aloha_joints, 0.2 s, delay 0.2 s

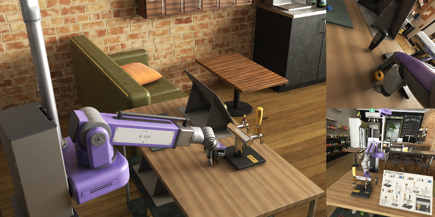R joints 7 70 49 30 -41 -50, 636 2 797, 0 0 -100, 90 44 0, 35, tips 14 21 122, 24 71 124, 7 71 122, -8 29 66, -17 31 58. Torso joints 681. Base. Camera -367 -1189 1886, 46 76 -46, 84 -54 -4
[0.123, 1.217, 0.049, 0.516, -0.722, -0.880, 0.38, 0.014, 0.021, 0.122, 0.024, 0.071, 0.124, 0.007, 0.071, 0.122, -0.008, 0.029, 0.066, -0.017, 0.031, 0.058, 0.681, 0.000, 0.000, 0.000]

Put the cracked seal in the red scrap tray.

[0.119, 1.246, 0.043, 0.489, -0.741, -0.837, 0.35, 0.015, 0.024, 0.122, 0.024, 0.072, 0.124, 0.007, 0.071, 0.123, -0.008, 0.031, 0.074, -0.017, 0.031, 0.065, 0.681, 0.000, 0.000, 0.000]
